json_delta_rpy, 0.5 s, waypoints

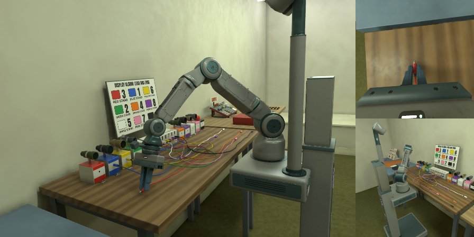R 371 539 33, -1 39 -92, 100 3 0, 10. Base. Camera -228 1177 440, 55 -81 -18, -83 -55 -5

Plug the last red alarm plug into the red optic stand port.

{"arm": {"position": {"x": 43.2, "y": -1.2, "z": 58.6}, "rotation": {"roll": 0.1, "pitch": 0.0, "yaw": -25.4}, "grip": 0.00}, "base": {"forward": -0.1, "left": 0.0, "turn_left": 0.0}}
